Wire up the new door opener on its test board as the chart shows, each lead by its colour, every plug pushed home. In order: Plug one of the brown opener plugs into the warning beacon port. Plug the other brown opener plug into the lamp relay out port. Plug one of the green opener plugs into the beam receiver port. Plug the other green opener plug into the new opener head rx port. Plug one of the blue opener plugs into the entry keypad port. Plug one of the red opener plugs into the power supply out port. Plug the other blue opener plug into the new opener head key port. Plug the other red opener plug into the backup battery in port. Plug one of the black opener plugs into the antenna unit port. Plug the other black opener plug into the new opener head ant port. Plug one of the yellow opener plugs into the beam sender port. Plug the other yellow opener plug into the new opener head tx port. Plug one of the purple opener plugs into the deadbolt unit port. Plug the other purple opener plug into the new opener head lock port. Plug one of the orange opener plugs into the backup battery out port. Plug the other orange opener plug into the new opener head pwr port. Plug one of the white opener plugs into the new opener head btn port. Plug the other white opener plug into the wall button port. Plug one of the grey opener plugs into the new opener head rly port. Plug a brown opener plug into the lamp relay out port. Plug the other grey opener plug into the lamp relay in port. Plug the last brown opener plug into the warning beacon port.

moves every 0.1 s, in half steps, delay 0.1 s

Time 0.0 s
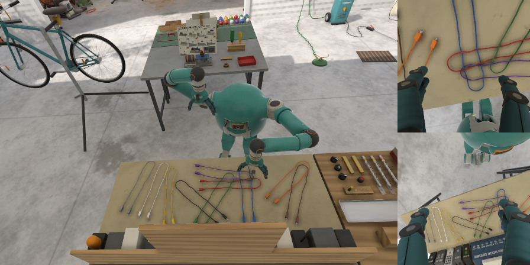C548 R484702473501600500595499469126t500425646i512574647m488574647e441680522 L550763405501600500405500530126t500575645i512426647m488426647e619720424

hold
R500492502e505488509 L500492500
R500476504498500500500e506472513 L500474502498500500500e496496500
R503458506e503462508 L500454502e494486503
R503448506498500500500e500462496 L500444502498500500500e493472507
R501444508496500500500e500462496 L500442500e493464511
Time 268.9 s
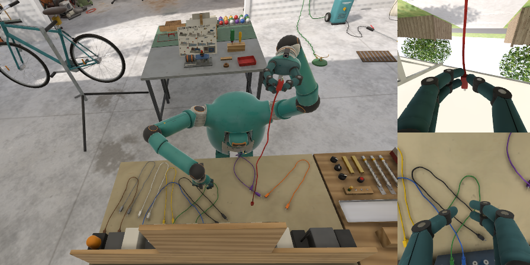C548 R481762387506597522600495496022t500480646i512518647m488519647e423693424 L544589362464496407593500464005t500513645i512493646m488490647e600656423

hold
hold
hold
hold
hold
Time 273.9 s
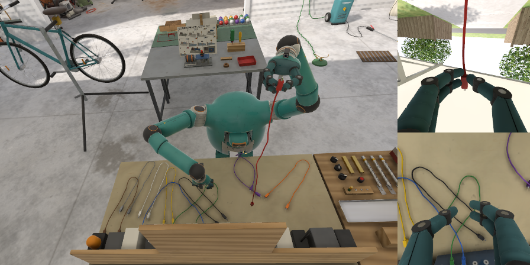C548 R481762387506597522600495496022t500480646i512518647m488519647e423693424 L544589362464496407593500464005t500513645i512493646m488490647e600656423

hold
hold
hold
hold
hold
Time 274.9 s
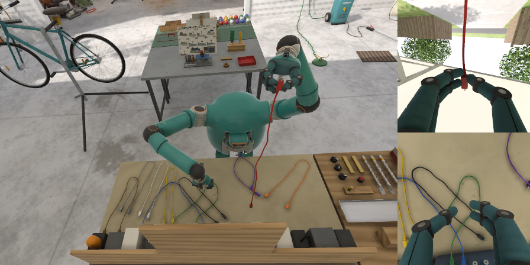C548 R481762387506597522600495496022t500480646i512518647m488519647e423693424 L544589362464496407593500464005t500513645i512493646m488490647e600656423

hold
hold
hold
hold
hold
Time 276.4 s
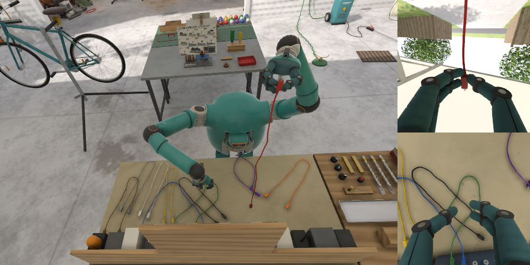C548 R481762387506597522600495496022t500480646i512518647m488519647e423693424 L544589362464496407593500464005t500513645i512493646m488490647e600656423

hold
hold
hold
hold
hold
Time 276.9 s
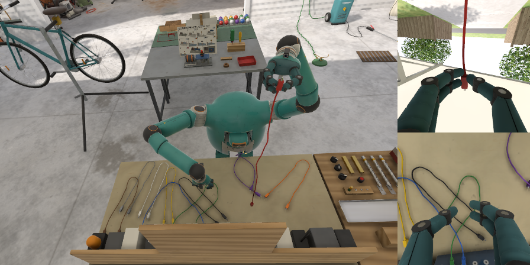C548 R481762387506597522600495496022t500480646i512518647m488519647e423693424 L544589362464496407593500464005t500513645i512493646m488490647e600656423

hold
hold
hold
hold
hold
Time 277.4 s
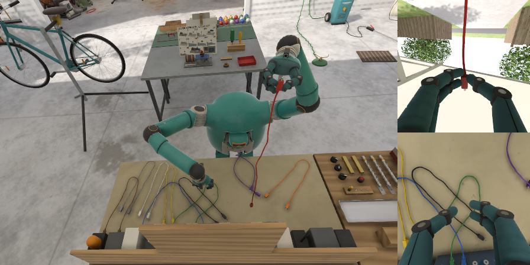C548 R481762387506597522600495496022t500480646i512518647m488519647e423693424 L544589362464496407593500464005t500513645i512493646m488490647e600656423

hold
hold
hold
hold
hold
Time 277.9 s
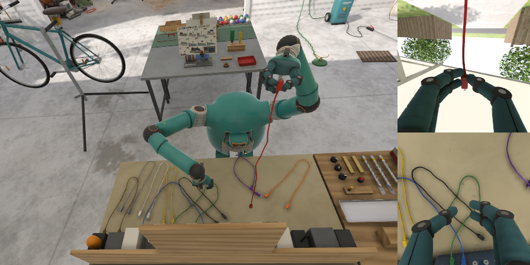C548 R481762387506597522600495496022t500480646i512518647m488519647e423693424 L544589362464496407593500464005t500513645i512493646m488490647e600656423

hold
hold
hold
hold
hold
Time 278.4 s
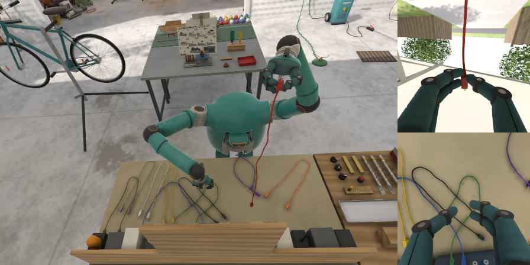C548 R481762387506597522600495496022t500480646i512518647m488519647e423693424 L544589362464496407593500464005t500513645i512493646m488490647e600656423

hold
hold
hold
hold
hold
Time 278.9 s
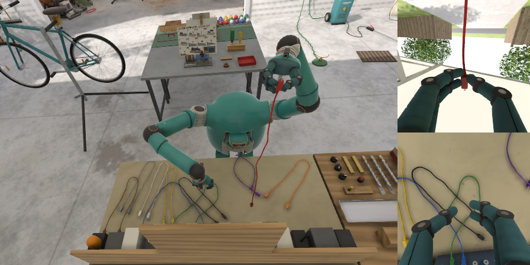C548 R481762387506597522600495496022t500480646i512518647m488519647e423693424 L544589362464496407593500464005t500513645i512493646m488490647e600656423

hold
hold
hold
hold
hold
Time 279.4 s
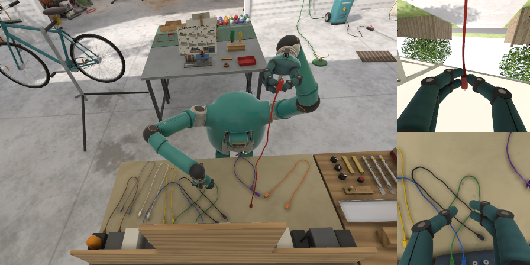C548 R481762387506597522600495496022t500480646i512518647m488519647e423693424 L544589362464496407593500464005t500513645i512493646m488490647e600656423

hold
hold
hold
hold
hold
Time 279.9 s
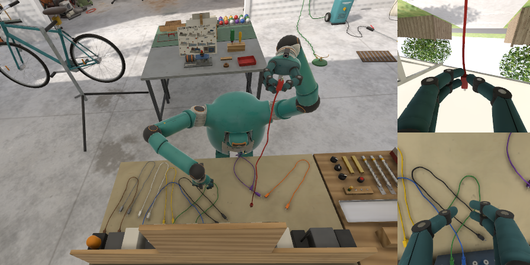C548 R481762387506597522600495496022t500480646i512518647m488519647e423693424 L544589362464496407593500464005t500513645i512493646m488490647e600656423

hold
hold
hold
hold
hold
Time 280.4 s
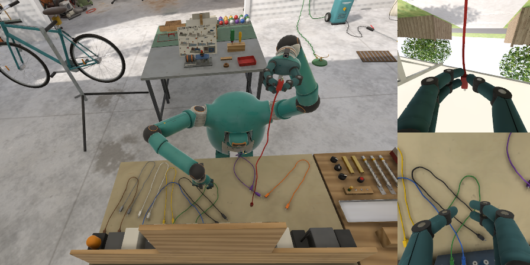C548 R481762387506597522600495496022t500480646i512518647m488519647e423693424 L544589362464496407593500464005t500513645i512493646m488490647e600656423

hold
hold
hold
hold
hold
